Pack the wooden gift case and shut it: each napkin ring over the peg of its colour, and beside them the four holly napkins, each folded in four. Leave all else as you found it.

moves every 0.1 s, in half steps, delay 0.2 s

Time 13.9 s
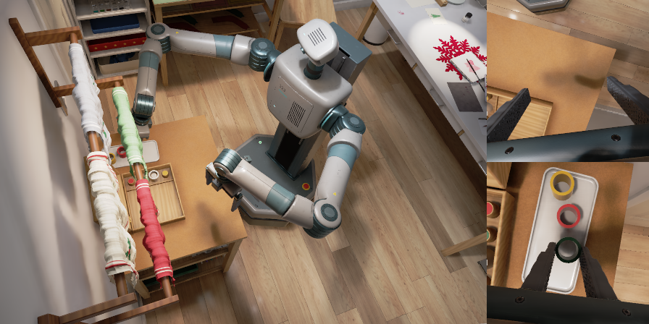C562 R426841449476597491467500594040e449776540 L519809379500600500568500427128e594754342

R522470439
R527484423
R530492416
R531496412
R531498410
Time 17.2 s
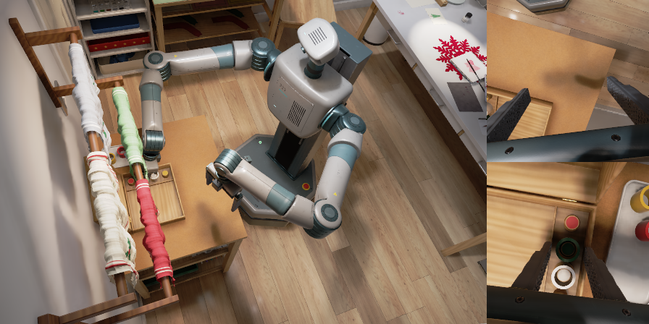C562 R438848412475597491467500594054e450779503 L519809379500600500568500427128e594754342

R502486500
R500476502500500500503
R494462509
R486456522
R473460538
R463472553
R453484565
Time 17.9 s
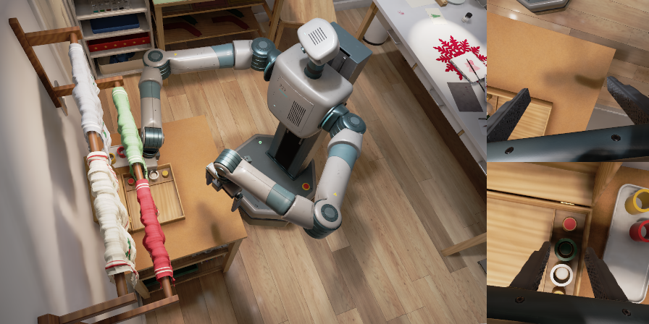C562 R436842414476597491467500594057e450776506 L519809379500600500568500427128e594754342

R447494572500500500503
R445496576
R445498576500500500503
R445500576
R447502574
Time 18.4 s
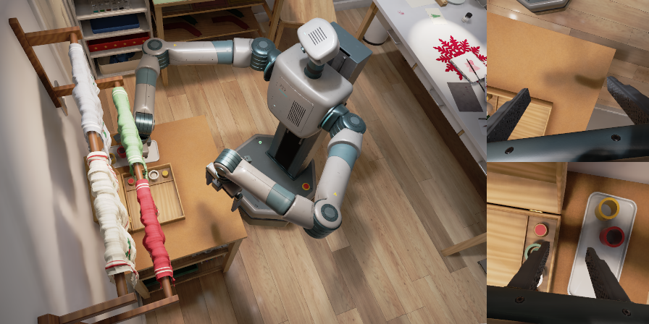C562 R426840428476597491467500594061e448775521 L519809379500600500568500427128e594754342

R453512565
R461520554
R474526536
R486526522
R497518508
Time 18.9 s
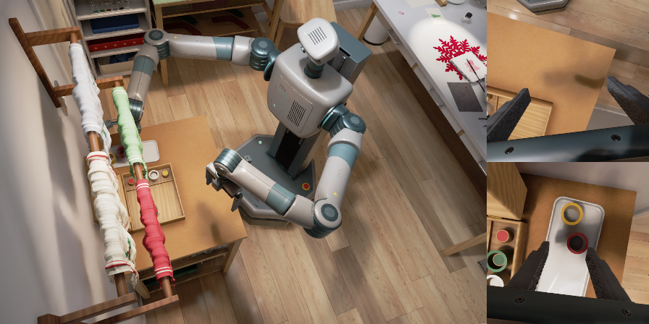C562 R415842442476597491467501594061e448777532 L519809379500600500568500427128e594754342

hold
hold
hold
R502504500
R500510500
R496520499
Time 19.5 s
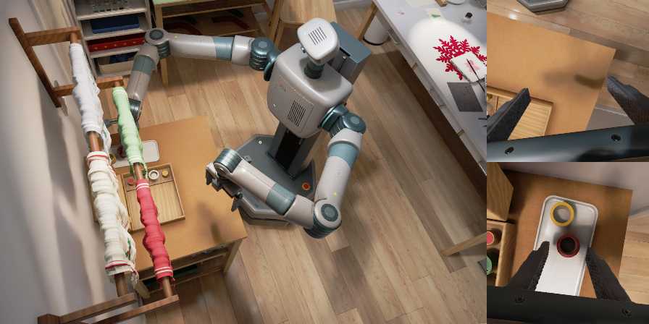C562 R414846443476597491467500594061e448778533 L519809379500600500568500427128e594754342

R494526497
R494526497
R496522497
hold
hold
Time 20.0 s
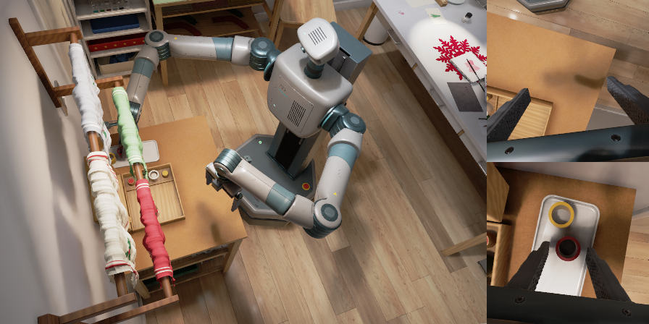C562 R413850443476597491467500594061e448780532 L519809379500600500568500427128e594754342

hold
R504498501500500500494
hold
hold
R502496500500500500494
